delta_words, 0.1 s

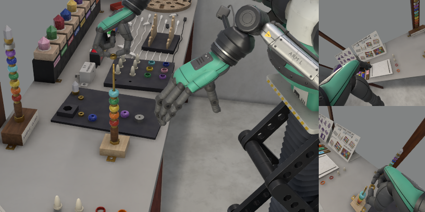R -102 654 1225, 5 94 -34, -98 -1 -18, 6, tips 18 31 106, 18 59 108, 6 44 66, -10 42 59, -21 41 54. L 79 577 868, 0 100 0, 97 0 23, 96, tips 15 12 123, 21 -106 124, 4 -106 125, -13 -107 122, -28 -104 102. Base. Camera 1751, 2 55 84, 100 -4 0

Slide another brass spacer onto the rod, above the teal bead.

R near 2 close 2t500502499i500497499m500500500r500500500l500500500 L right 0 B500500500
